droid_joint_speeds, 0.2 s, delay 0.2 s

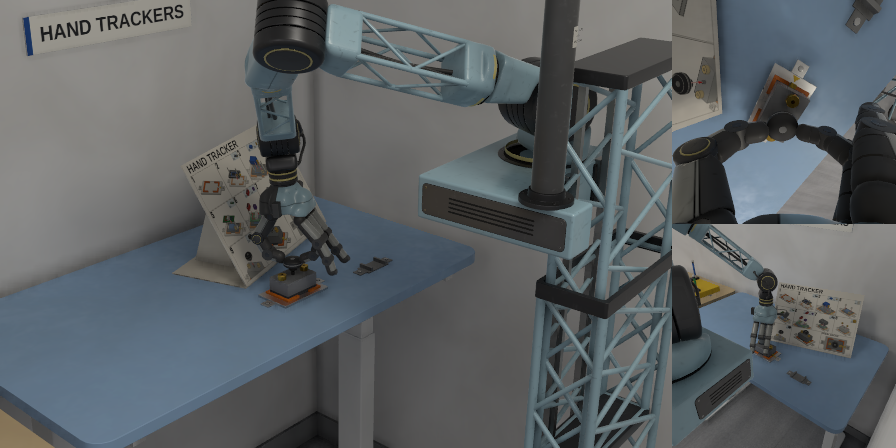R joints -63 69 -56 120 79 54 112, 550 151 928, -10 -3 -99, -92 -39 10, 33, tips 0 -31 159, 30 105 172, 0 25 161, -30 96 176. Torso joints 693. Base. Camera -758 1565 1791, 60 -71 -38, -77 -64 0

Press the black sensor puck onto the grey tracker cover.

[0.00, 0.01, 0.02, 0.00, 0.02, -0.01, 0.00, 0.88, 0.000, 0.000, 0.000, 0.000, 0.000, 0.000, 0.000, 0.000, 0.000, 0.000, 0.000, 0.000, 0.000, 0.000, 0.000, 0.00]
